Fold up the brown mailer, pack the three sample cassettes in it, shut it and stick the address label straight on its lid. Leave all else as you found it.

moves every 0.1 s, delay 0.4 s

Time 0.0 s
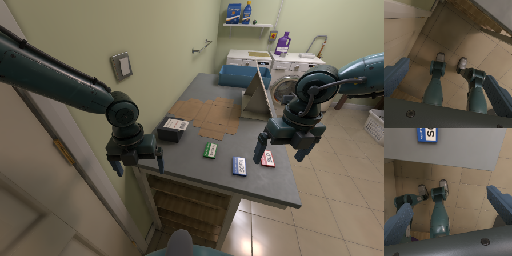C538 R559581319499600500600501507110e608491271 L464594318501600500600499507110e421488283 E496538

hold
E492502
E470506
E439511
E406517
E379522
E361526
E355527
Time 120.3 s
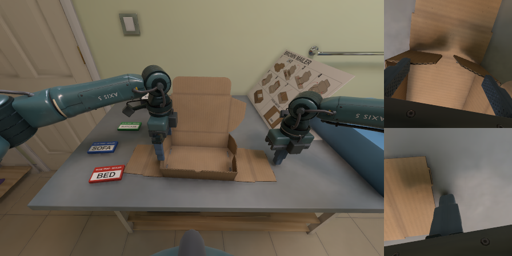C537 R573602333500600500600500503000e620529278 L479585339500600500506500600107e413538305 E500538

hold
hold
R498502501
R496501502
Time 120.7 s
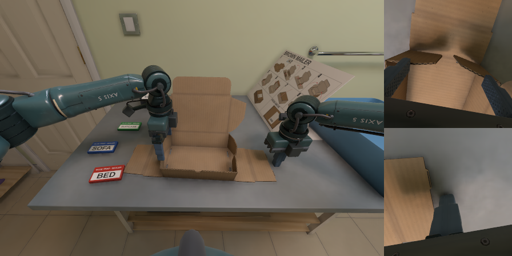C537 R573603333500600500600500504000e620529279 L479586340500600500506500600107e413538305 E500538

R490501502e495496506
R487501502e494495507
R491501502
hold
hold
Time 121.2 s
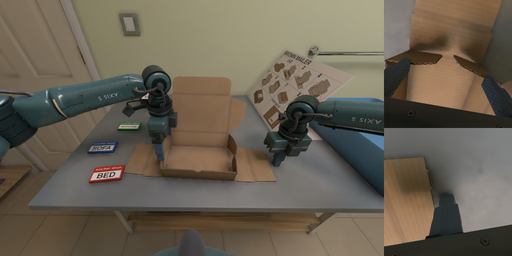C537 R572603333500600500600500503000e619528280 L479586339500600500506500600107e413538305 E500538

R496500501501500501500
R496498501502501501500
R496497501504501502500
R496496501506500503500
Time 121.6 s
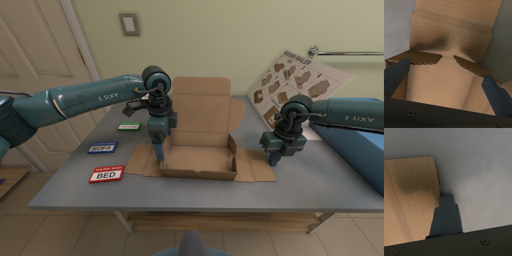C537 R569603333501600499600499503000e618528281 L479586340500600500506500600107e412538305 E500538

R495496502508500504500
R495496501510501504500
R495497501511501504500
R495498501510501504500
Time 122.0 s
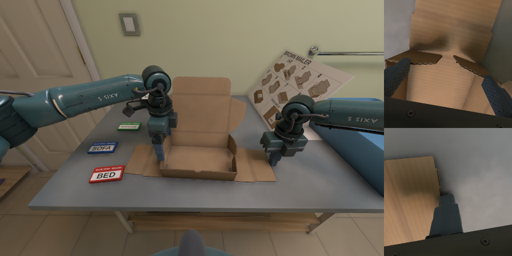C537 R569602333500600504600500501000e620528279 L479586339500600500506500600107e412538305 E500538

R495498501509502504500
R495498501509504505500
R495499501508507507500
R495499501506510508500
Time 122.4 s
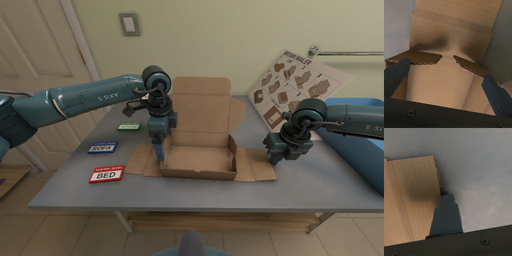C537 R569600333497598520600504499000e624529272 L479586339500600500506500600107e412538305 E500538

R495498501504511510500
R495497501503511513500
R494496501501508516500
R492495501499504516500
